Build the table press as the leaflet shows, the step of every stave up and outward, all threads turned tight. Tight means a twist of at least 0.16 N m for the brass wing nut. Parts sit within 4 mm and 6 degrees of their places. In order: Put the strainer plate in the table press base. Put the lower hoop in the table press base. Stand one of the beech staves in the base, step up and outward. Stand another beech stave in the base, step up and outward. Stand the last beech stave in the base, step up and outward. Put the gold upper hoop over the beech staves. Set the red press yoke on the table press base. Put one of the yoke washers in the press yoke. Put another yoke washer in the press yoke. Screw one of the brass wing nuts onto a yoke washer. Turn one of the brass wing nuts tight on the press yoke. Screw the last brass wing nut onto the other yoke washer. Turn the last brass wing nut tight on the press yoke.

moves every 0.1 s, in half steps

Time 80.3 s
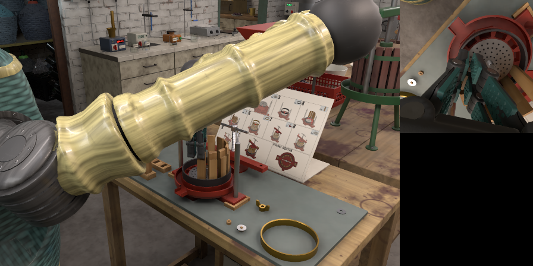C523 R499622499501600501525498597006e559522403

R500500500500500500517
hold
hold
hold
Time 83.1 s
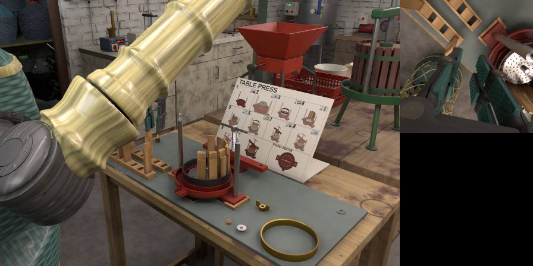C523 R464613530500600500595500469023e525499443

R476524520502544500500
R482530516500544500500
R487538513500542502500e475502528
R489546507502536502500e484510525
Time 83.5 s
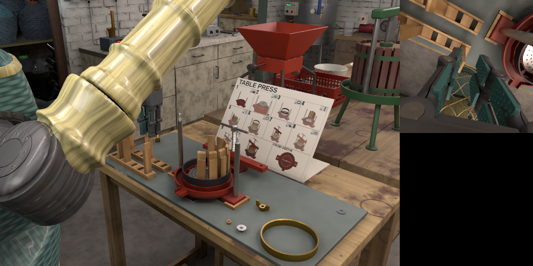C523 R460619533500600500580500440023e518498449

R496550502502526500500e486512525
R498542498500514500500e490512519
R500532498500504500477e497512514
R500518500
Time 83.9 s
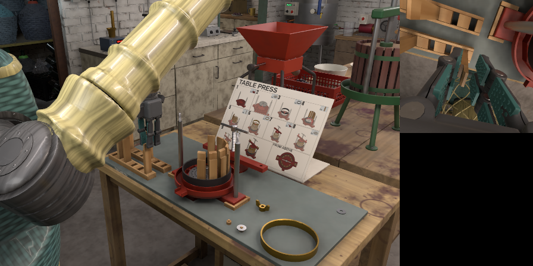C523 R459628534499600500571501430023e516500454

R500504500
hold
hold
hold
R500474500500498500500
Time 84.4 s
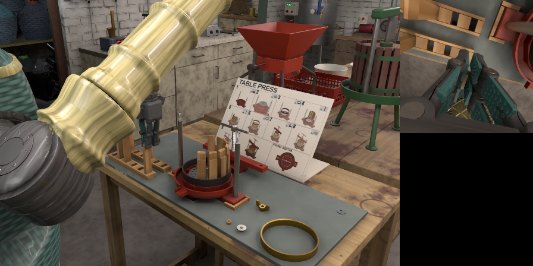C523 R459629534499600501572501430006e516501454

R500448500500494500500
R500436496500482500500e515482469
R505440490500468500500e525492466
R511450485500462500500e531496465
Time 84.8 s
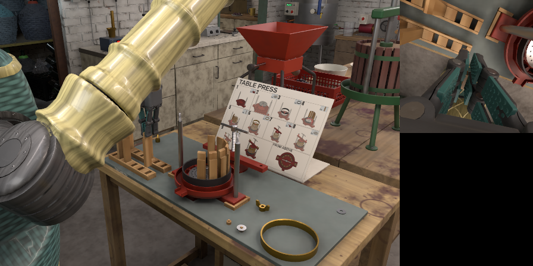C523 R460617533500600501581501441006e519497448

R512456477500462500500e532496463
R513458467500462500500e532496459
R516464459498462500500e534496455
R518468453498462500500e537498451
